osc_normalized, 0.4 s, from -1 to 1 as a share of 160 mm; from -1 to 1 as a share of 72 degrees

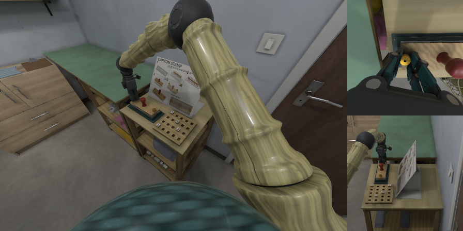R 818 214 70, -1 0 -100, -86 -50 0, 22. Head -5 46. Camera 131 -7 566, 70 -6 -71, -8 -100 0

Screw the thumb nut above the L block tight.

[-0.001, 0.000, -0.001, 0.001, -0.003, -0.450, 0.78, 0.000, 0.000]
